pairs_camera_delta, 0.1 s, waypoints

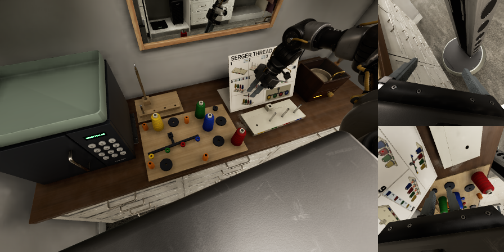R 302 -163 764, -37 57 73, 22 82 -53, 27. L -214 451 556, 65 26 72, -39 92 1, 110. Base. Head -22 57. Camera 1621, 0 -54 -84

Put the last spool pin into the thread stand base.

R: position x=-76 y=-3 z=-7 rotation rx=-0.3 ry=+0.5 rz=+3.1 | L: position x=+0 y=+0 z=-1 rotation rx=-0.3 ry=-0.1 rz=+0.0 | base forward=+0 left=+0 turn_left=+0.0 | head pan=+1.1 tilt=-0.2
